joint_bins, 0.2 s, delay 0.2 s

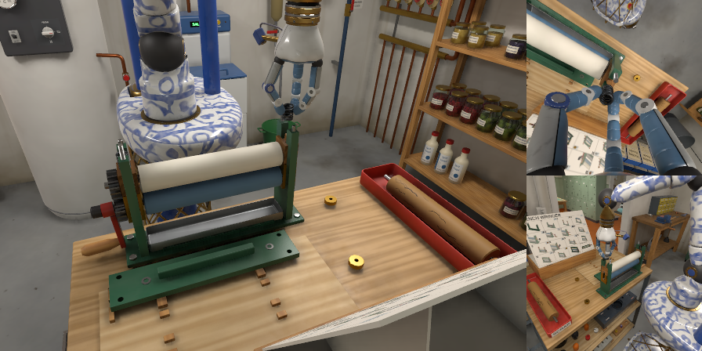R joints 15 16 50 105 -14 65 -50, 423 185 264, 0 -1 -100, 1 100 -1, 11, tips 0 -29 146, 6 2 148, -6 2 147. Torso joints 584. Base. Camera 987 -125 519, -77 34 -54, 39 92 2

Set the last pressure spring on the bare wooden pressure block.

133 128 129 130 134 124 122 19 128 128 128 128 128 128 128 128 128 128 128 128 128
